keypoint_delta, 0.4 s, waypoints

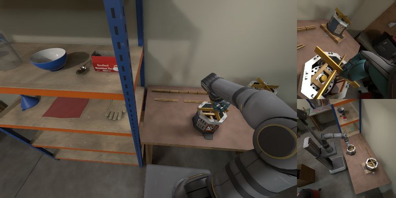R 359 498 388, -1 100 5, 100 1 -8, 0, tips 13 32 104, 17 43 105, 4 43 105. Base. Camera 668, 0 73 68, 100 0 0

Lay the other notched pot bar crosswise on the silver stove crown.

R501507500499500500499500500t501511496i500491496m500497498 B500500500
